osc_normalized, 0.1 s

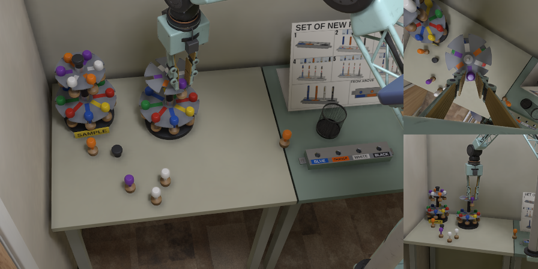R 626 603 1042, 0 0 -100, 34 -94 0, 33. Camera -424 761 2296, 55 -12 -82, -15 -99 5

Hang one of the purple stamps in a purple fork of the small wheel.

[0.001, 0.000, 0.000, 0.000, 0.000, 0.000, 0.53]
